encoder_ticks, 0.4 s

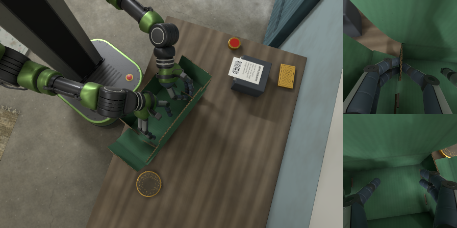R joints -19 3 97 28 -63 93, 582 -33 64, 53 -7 -85, -2 -100 6, 85, tips 0 -51 145, 12 51 147, -12 50 146. L joints -6 -4 98 44 -55 67, 588 114 53, 69 1 -72, 1 -100 0, 0, tips 0 8 143, 12 -6 146, -12 -5 146. Torso joints 664. Base. Camera 710 -117 929, -14 15 -98, 78 63 -1
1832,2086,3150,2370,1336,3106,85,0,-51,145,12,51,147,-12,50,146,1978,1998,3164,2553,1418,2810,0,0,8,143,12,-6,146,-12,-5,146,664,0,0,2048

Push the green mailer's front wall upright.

1804,1955,3360,2377,1322,3244,63,0,-39,145,12,41,147,-12,40,146,1975,1985,3144,2586,1470,2747,0,0,-8,136,12,8,139,-12,15,135,663,0,0,2048
